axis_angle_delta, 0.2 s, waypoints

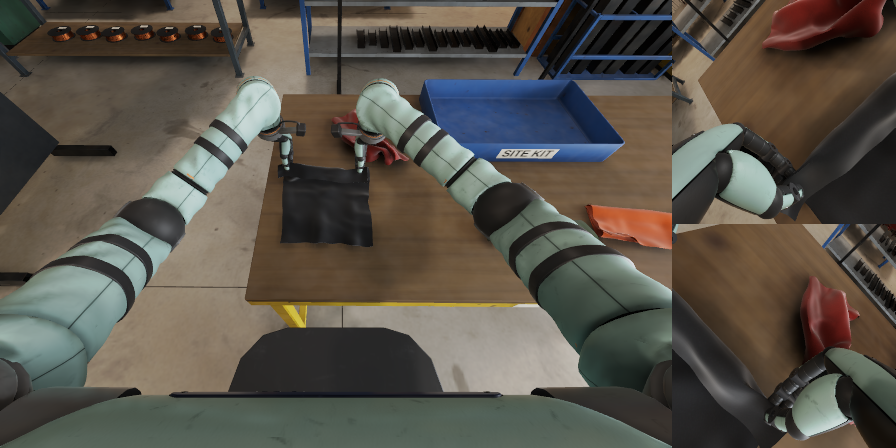R 566 -61 61, -36 4 -93, 93 -2 -36, 0, tips 13 33 104, 17 44 105, 4 45 105. L 574 126 61, -36 -2 -93, -93 5 36, 1, tips 13 -32 103, 17 -45 104, 4 -46 105. Base. Head 0 55. Camera 100 0 556, 52 0 -86, 0 -100 0

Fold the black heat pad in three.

right position: -1.1 -0.1 -0.5; rotation: 0.04 1.00 0.00 2.1; thumb: 0.2 1.4 -0.5; index: 0.0 -0.8 -0.3; middle: 0.0 -0.4 -0.2
left position: -1.1 -0.1 -0.4; rotation: 0.02 1.00 -0.01 2.3; gripper: 0.0; thumb: 0.1 -1.1 -0.4; index: 0.0 0.7 -0.3; middle: 0.0 0.3 -0.1
